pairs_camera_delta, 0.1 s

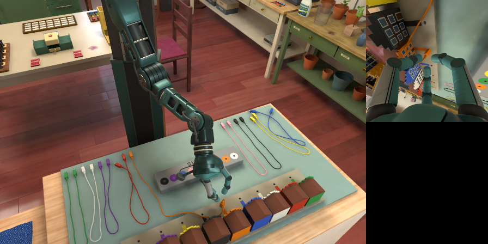R 115 235 868, 34 85 41, 26 -51 82, 24, tips 0 -21 153, 17 10 152, -18 10 152. Base. Camera 1708, 0 -72 -70

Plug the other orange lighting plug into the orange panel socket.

position x=-12 y=-42 z=-26 rotation rx=+7.6 ry=-2.1 rz=+5.5 grip=-1 thumb thumb_x=+0 thumb_y=+0 thumb_z=+0 index index_x=+0 index_y=+0 index_z=+0 middle middle_x=+0 middle_y=-1 middle_z=+0 | base forward=+0 left=+0 turn_left=+0.0
